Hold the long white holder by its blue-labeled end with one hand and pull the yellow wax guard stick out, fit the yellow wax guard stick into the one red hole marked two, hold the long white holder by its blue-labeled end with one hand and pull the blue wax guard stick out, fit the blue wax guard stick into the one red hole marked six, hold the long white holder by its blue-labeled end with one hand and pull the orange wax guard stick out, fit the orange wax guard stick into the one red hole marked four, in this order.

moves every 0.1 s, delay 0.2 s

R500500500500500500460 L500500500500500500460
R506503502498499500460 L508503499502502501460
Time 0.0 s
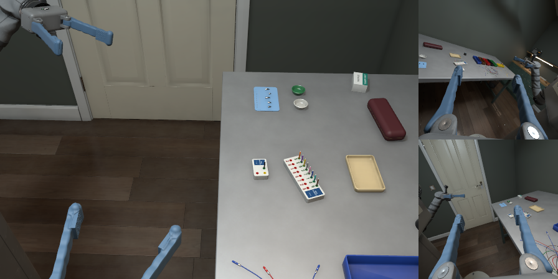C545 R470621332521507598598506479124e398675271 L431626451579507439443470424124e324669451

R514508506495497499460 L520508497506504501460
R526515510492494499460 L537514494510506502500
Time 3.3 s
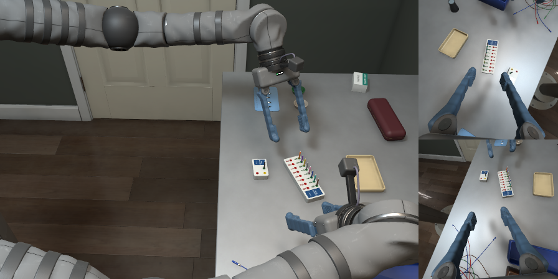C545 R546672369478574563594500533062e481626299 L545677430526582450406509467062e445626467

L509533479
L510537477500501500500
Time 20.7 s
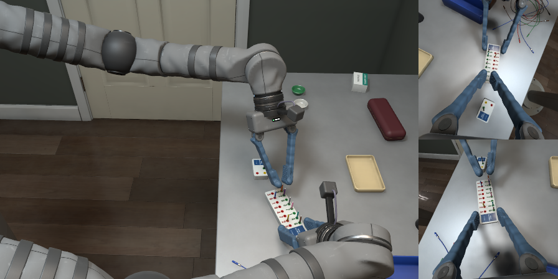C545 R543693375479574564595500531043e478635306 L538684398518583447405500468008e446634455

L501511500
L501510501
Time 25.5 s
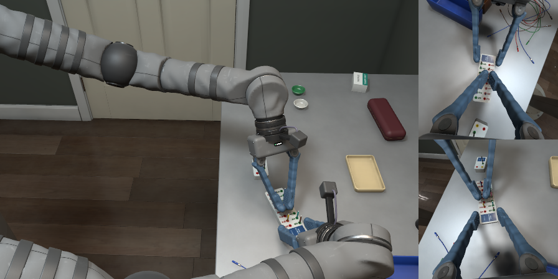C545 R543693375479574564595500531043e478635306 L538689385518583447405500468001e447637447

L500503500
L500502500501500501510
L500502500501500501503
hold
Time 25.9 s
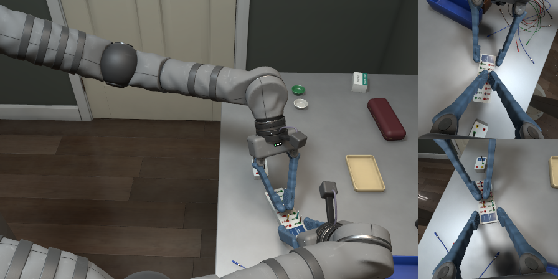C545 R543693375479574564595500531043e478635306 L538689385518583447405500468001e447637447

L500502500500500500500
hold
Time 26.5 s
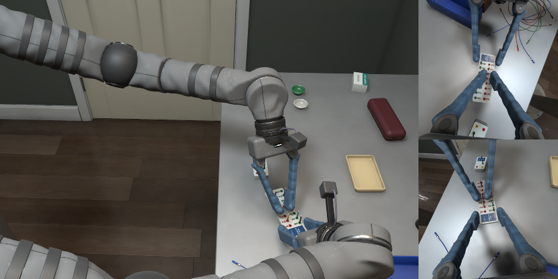C545 R543693375479574564595500531043e478635306 L538689385518583447405500468008e447637447

L501486500
R500500500 L500485503
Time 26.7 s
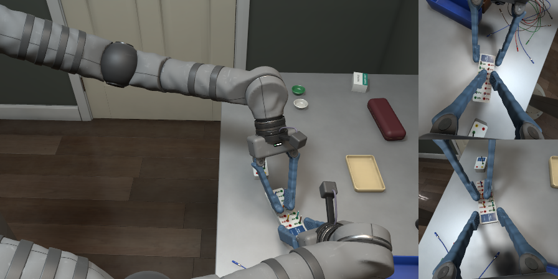C545 R543693375479574564595500531043e478635306 L538688385518583447405500468008e447637447

L497485519501500496500
R500500500499500500518 L494487535503500492540
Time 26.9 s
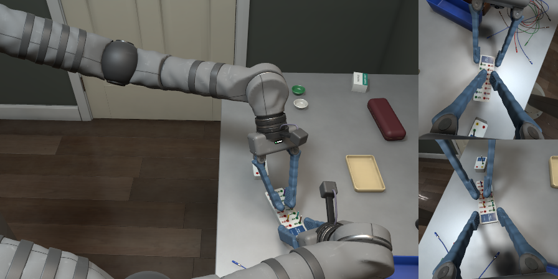C545 R543693375479574564595500531043e478635306 L538686385518583447405500468008e447636448

L494491534503500492540
L496496522501500495540
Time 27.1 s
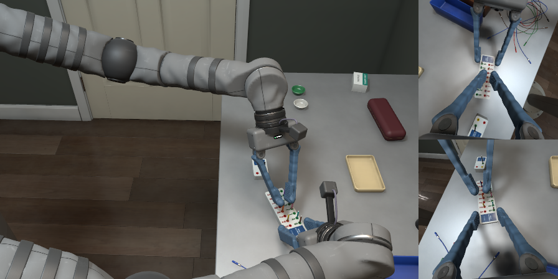C545 R543693375479574564595500531043e478635306 L537683389521583448405504468008e446637453

L499498509500500498540
L500499503500500499540
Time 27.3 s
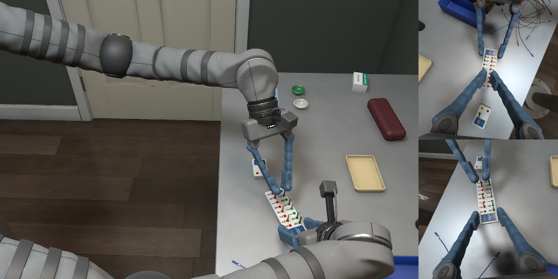C545 R543693375479574564595500531047e478635306 L536682394524583449406508468008e443638458

R500500500 L500500501500500500540
L500500500500500500519
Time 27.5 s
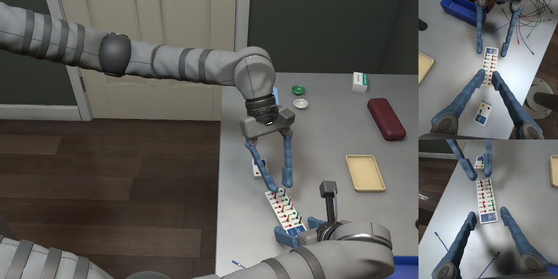C545 R543693375479574564595500531062e478635306 L536682395525582449406509468043e443638458

hold
L500500500
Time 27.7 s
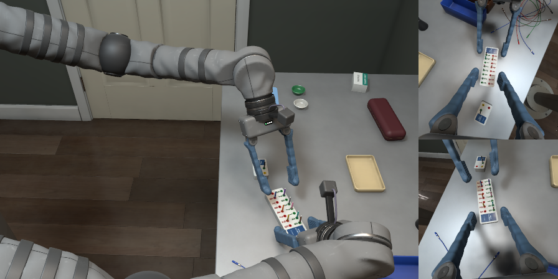C545 R543693375479574564595500531062e478635306 L536682395525582449406509468057e443638458

hold
R500498499 L500501500
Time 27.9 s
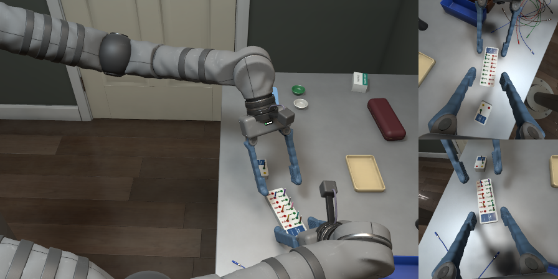C545 R543693375479574564595500531062e478635306 L536682395525582449406509468062e443638458

R503485492 L500507500e498505496
R505470483 L500515500e497508494
R508455474 L500522500e496510493
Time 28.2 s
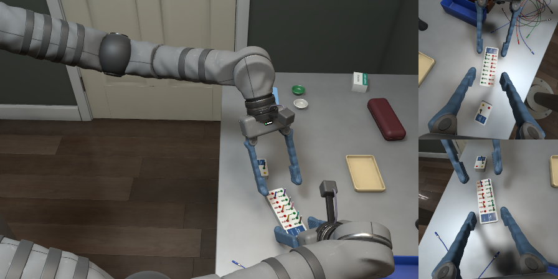C545 R543692375479574564595500531062e478634306 L536683395525582449406509468062e443639458

R509448469 L500525500e496510493
R509451472 L500523500
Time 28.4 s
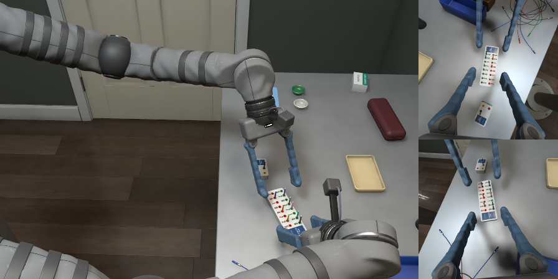C545 R544686371480575563595500531062e479632302 L536686395525583449406508468062e442640457

R507459477 L500520500
R504473485 L500513500
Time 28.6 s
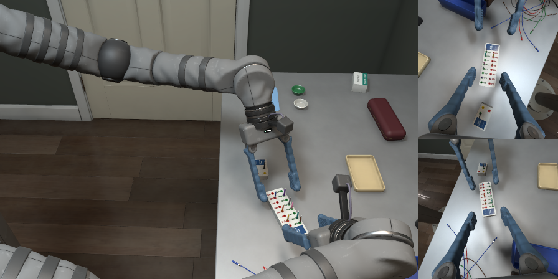C545 R546678366480575563595500531062e480629298 L536690395525582449406508468062e442642456

L500507500
hold
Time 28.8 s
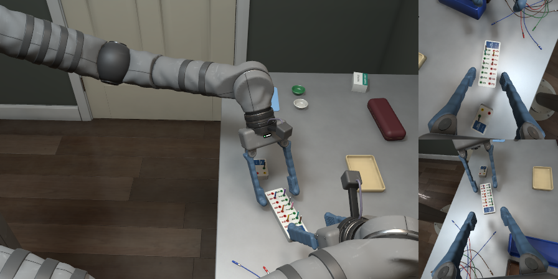C545 R547672363480575564595500531062e481626296 L536692395525582449406509468062e441643455

L500501500500500500460
L500500500500500500460
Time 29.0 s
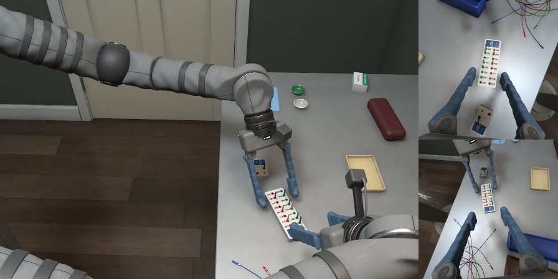C545 R547671362479574564595500531062e481625295 L536693395525582449406509468062e441643455

L500500500500500500460
hold
hold
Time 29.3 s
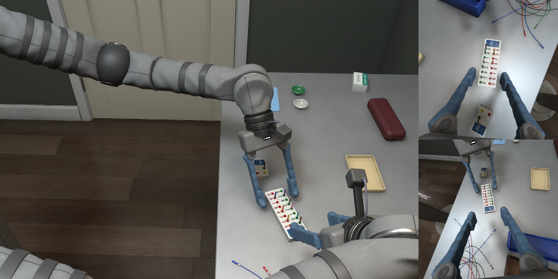C545 R547671362479574564595500531062e481625295 L536693395525582449406509468062e441643455

L500500500500500500460
L502499501500500500490
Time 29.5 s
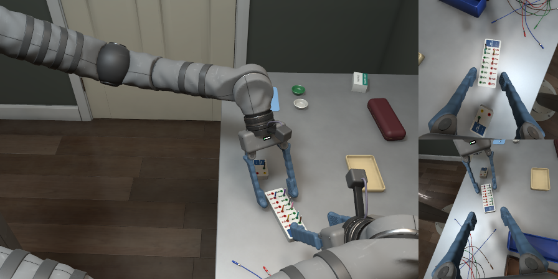C545 R547671362479574564595500531062e481625295 L536693395525582449406509468044e441643455

L511497506500500500490
L522494513500500500490
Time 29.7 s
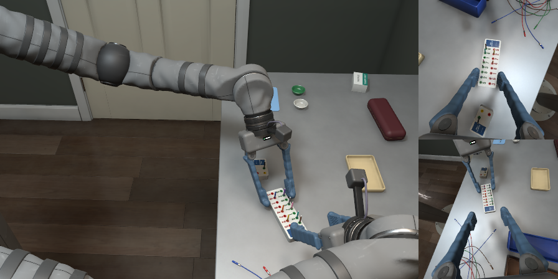C545 R547671362479574564595500531062e481625295 L536693395525582449406509468044e441643455

L532494524
L536495533500501500500
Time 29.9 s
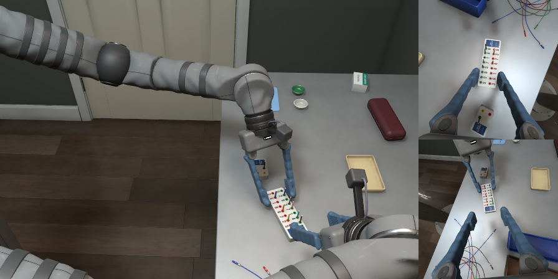C545 R547671362479574564595500531062e481625295 L538693396525582449406509468044e443641454

L532498544
L524500549
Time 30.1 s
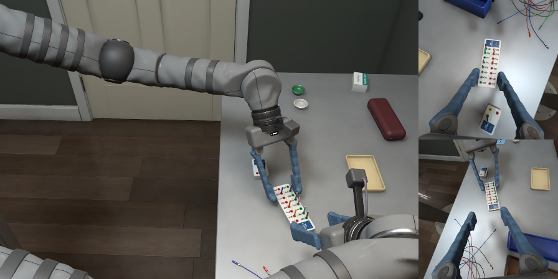C545 R547671362479574564595500531062e481625295 L543692399524582449405508468044e447635452

L513502550
L506503545
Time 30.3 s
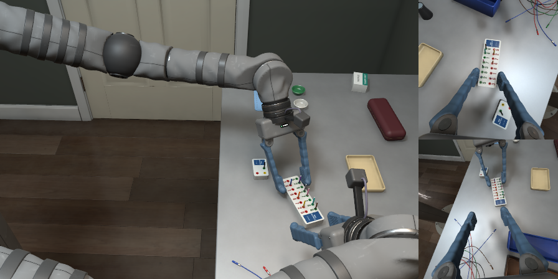C545 R547671362479574564595500531062e481625295 L548691406524582448405508469044e450630449

L501504532
L500504517501500500518
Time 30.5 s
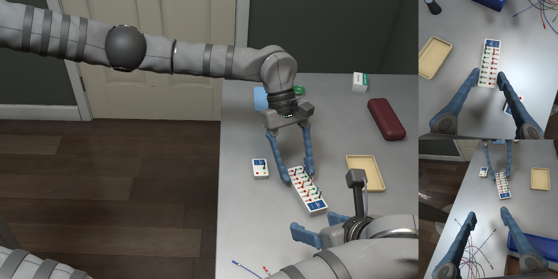C545 R547671362479574564595500531062e481625295 L550692414524582448405508469044e452627450

hold
L500502502
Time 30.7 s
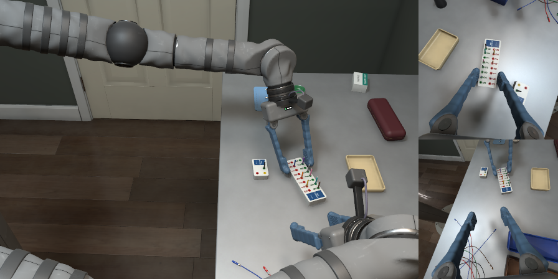C545 R547671362479574564595500531062e481625295 L550692419524582449405508469044e452626451

L500501501500500500500
hold
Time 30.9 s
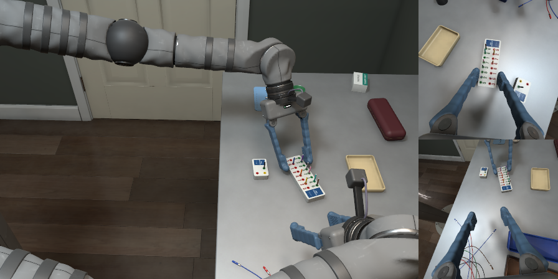C545 R547671362479574564595500531062e481625295 L550693420524583449405508469044e452626451

hold
hold
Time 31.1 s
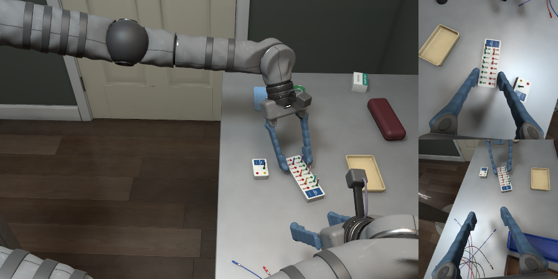C545 R547671362479574564595500531062e481625295 L550693420524583449405509469044e452625451

hold
L500498501
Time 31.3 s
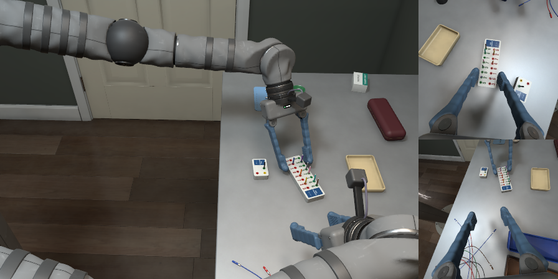C545 R547671362479574564595500531062e481625295 L550693420524583449405508469062e452625451

L497484507
L494468514
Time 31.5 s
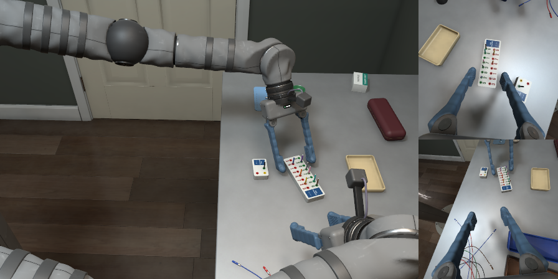C545 R547671362479574564595500531062e481625295 L550693420524583449405508469062e452625451

L490453521e487501539
L488445524e487495539
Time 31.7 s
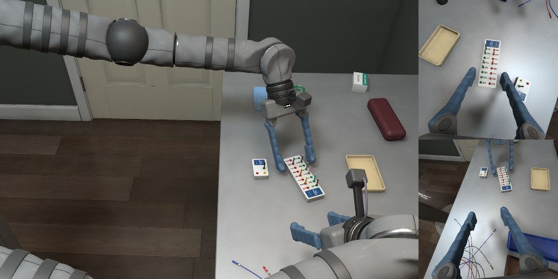C545 R547671362479574564595500531062e481625295 L549689422524583449405509469062e450626455

L489447522
L490456519
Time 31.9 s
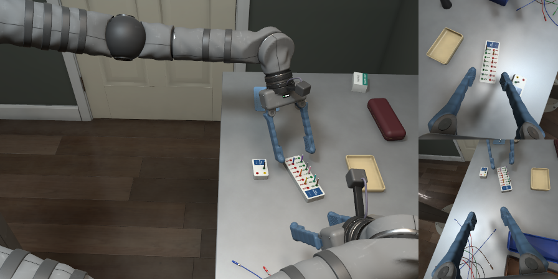C545 R547671362479574564595500531062e481625295 L548681426524583449405509469062e448626461

L494472512
L496485506
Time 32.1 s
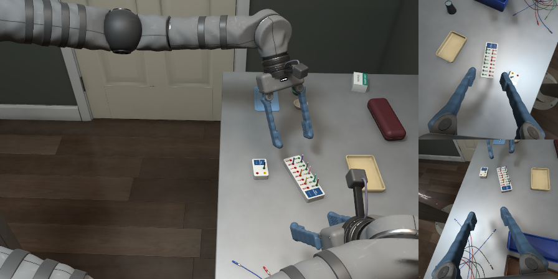C545 R547671362479574564595500531062e481625295 L546674428525583449405509469062e447624466

hold
hold
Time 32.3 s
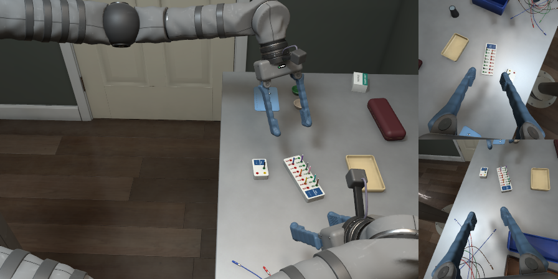C545 R547671362479574564595500531062e481625295 L545670430524583449405509469062e446623468

hold
hold
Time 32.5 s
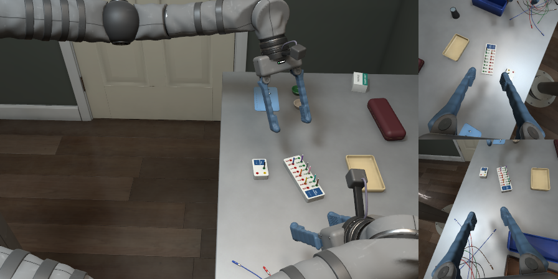C545 R547671362479574564595500531062e481625295 L545669430524583449405509469062e446623468

hold
hold
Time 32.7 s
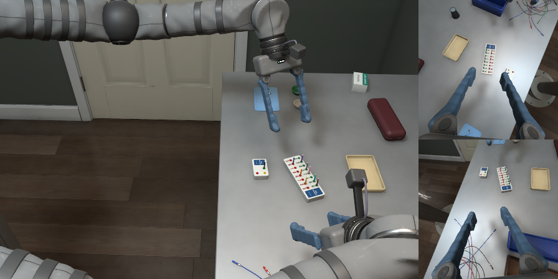C545 R547671362479574564595500531062e481625295 L545669430524583449405509469062e446623468

hold
hold
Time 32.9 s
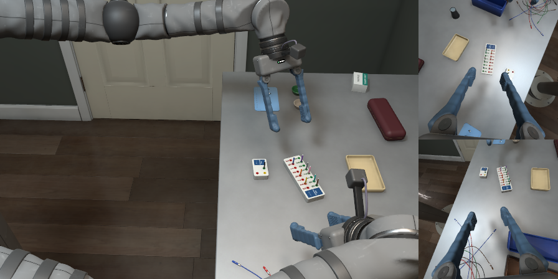C545 R547671362479574564595500531062e481625295 L545669431524583449405508469062e446623468

hold
hold
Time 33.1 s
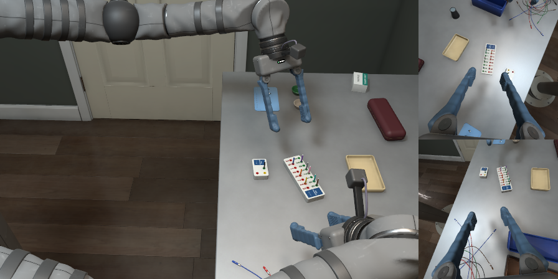C545 R547671362479574564595500531062e481625295 L545669430524583449405508469062e446623468

hold
hold
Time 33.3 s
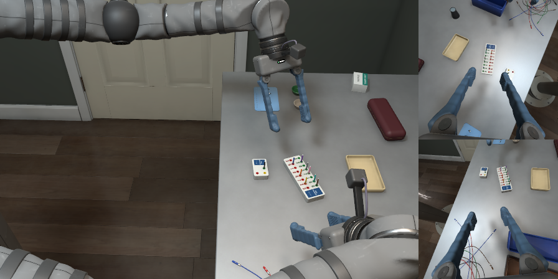C545 R547671362479574564595500531062e481625295 L545669430524583449405508469062e446623468

done
